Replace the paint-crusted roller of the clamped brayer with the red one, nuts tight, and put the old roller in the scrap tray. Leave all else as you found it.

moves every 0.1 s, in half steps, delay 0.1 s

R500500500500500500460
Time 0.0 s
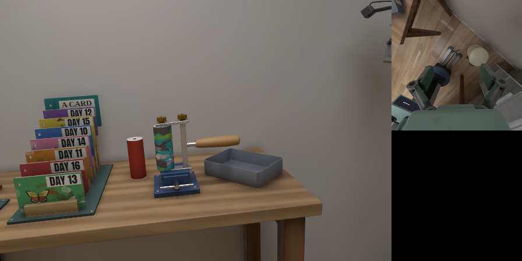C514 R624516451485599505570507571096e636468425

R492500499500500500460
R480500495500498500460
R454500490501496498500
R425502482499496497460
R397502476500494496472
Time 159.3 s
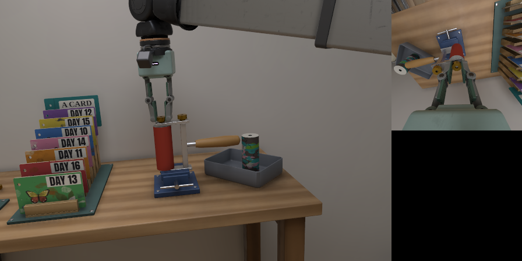C514 R479534422500600500404500528020e499482407

R500502500500654500500
R500502500500654500500
R500502500500654500500
R500502500500656500500
R500502500500652500500
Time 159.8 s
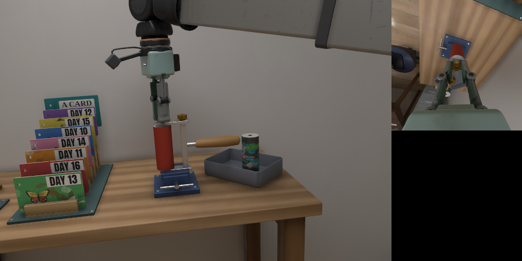C514 R479535422500600500476500597020e499482407

R500502500500634500500
R500502500500610500500
R500502500500574500500
hold
hold
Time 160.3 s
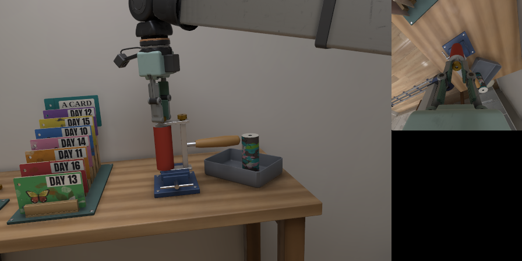C514 R479535422500600500542500591020e499482407

hold
hold
hold
R500502500500500500510
hold
hold
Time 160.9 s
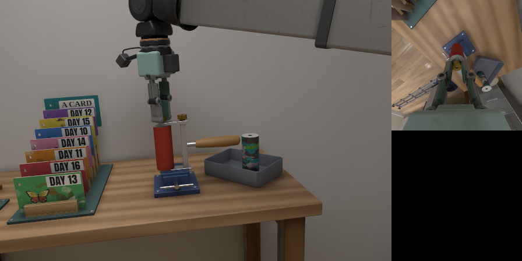C514 R479535422500600500546500589025e499482407

hold
R500498500500496500500
R500498500500476500500
R500498500500450500500
R500500500500414500500
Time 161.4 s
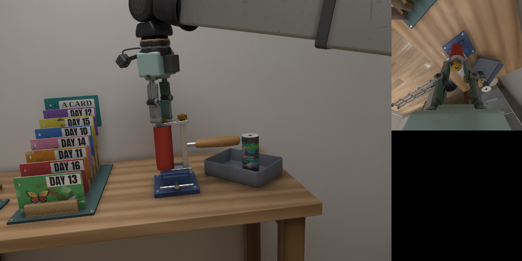C514 R479535422500600500543500590030e499482407

R500500500500382500500
R500500500500362500500
R500500500500352500500
R500500500500348500500
R500500500500346500500
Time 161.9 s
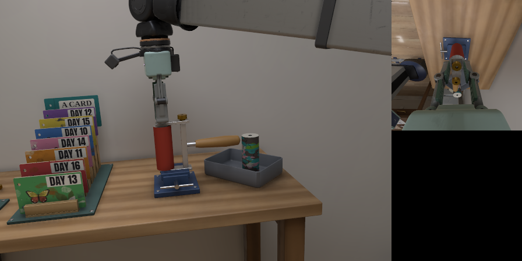C514 R479535422500600500461500592030e499482407

R500500500500346500500
R500500500500346500500
R500500500500346500500
R500500500500346500500
R500500500501346498500
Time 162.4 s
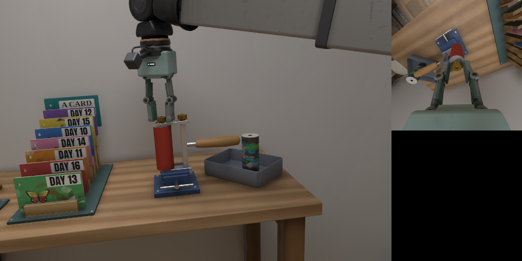C514 R479535422500600500401500513030e499482407

R500500500501346498500
R500500500500346500500
R500500500500346500500
R500500500500346500500
R500500500500346500500
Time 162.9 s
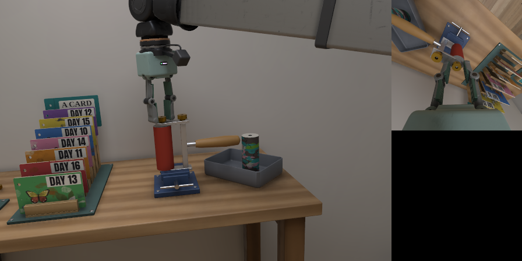C514 R479535422500600500438500421030e499482407

R500500500500346500500
R500500500500346500500
R500500500500346500500
R500500500500348500500
R500500500500348500500
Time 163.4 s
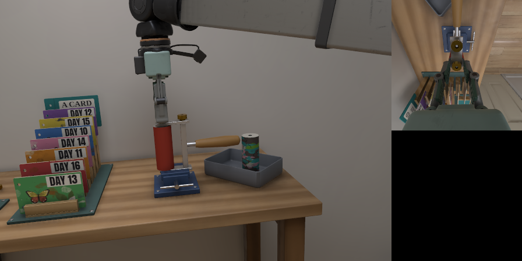C514 R479535422500600500537500407030e499482407

R500500500500346500500
R500500500500346500500
R500500500500346500500
R500500500500346500500
R500500500500350500500
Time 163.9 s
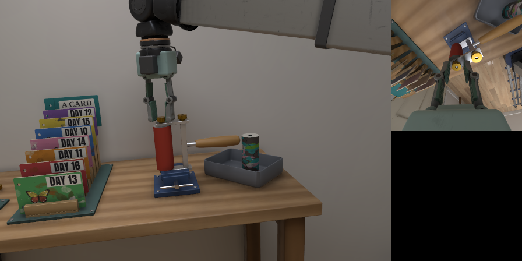C514 R479535422500600500599500484030e499482407

R500500500500370500500
R500500500500396500500
R500500500500432500500
hold
hold
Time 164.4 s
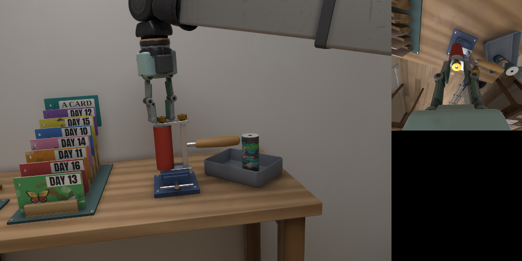C514 R479535422500600500583500556030e499482407

hold
hold
hold
R500500500500500500470
hold
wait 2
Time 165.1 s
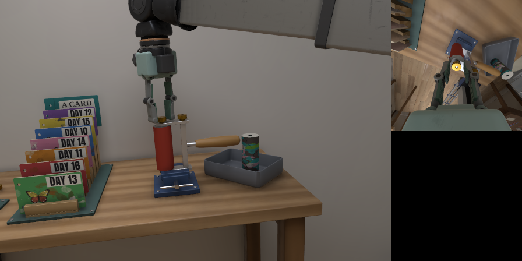C514 R479535422500600500581500559028e499482407

hold
hold
R500500500500504500500
R500500500500522500500
R500500500500548500500
R500500500500582500500
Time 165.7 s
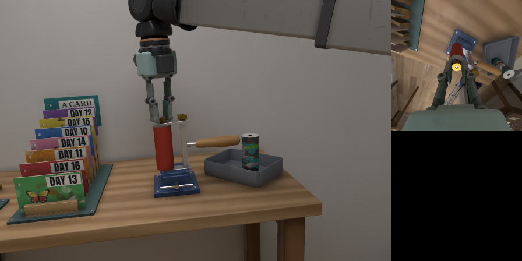C514 R479535422500600500586500551020e499482407

R500500500500612500500
R500502500500632500500
R500502500500642500500
R500502500500646500500
R500504500500646500500
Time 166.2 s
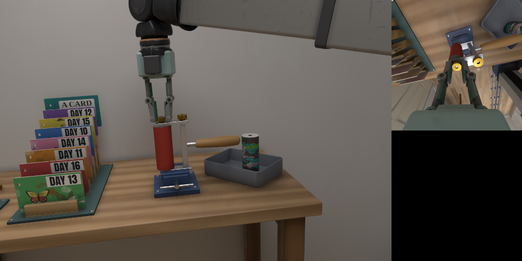C514 R479535422500600500595500470020e499482407

R500504500500646500500
R500504500500648500500
R500504500500648500500
R500504500501648498500
R500504500501648498500
